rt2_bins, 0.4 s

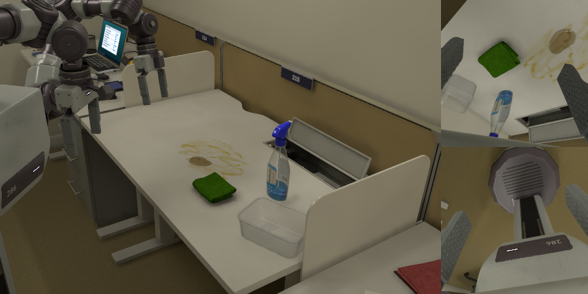R 309 -2 356, 0 0 -100, 0 -100 0, 104. L 307 468 277, 18 -16 -97, 17 98 -13, 104. Camera 820 -871 842, -19 86 -46, 98 22 1

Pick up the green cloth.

0 128 128 128 128 128 128 0 138 140 78 118 95 79 0
